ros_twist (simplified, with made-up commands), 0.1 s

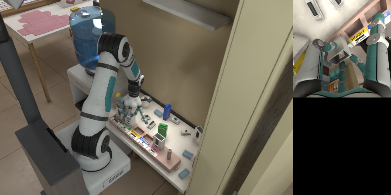R 439 231 116, -18 -2 -98, -98 2 18, 49, tips 0 -35 146, 102 -33 138, 19 25 146, -19 25 147, -98 -32 141. Base. Camera -191 -551 1185, 51 53 -68, 74 -68 3

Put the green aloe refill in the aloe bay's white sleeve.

twist: {linear: {x: 0.002, y: -0.001, z: 0.029}, angular: {x: 0.00, y: 0.00, z: -0.04}}
gripper: {position: 0.051}
thumb: {thumb_x: 0.000, thumb_y: 0.000, thumb_z: 0.000}
index: {index_x: 0.012, index_y: -0.005, index_z: -0.014}
middle: {middle_x: 0.000, middle_y: 0.000, middle_z: 0.000}
ring: {ring_x: 0.000, ring_y: 0.000, ring_z: 0.000}
little: {little_x: -0.023, little_y: -0.010, little_z: -0.014}
cmd_vel: {linear: {x: 0.000, y: 0.000}, angular: {z: 0.00}}
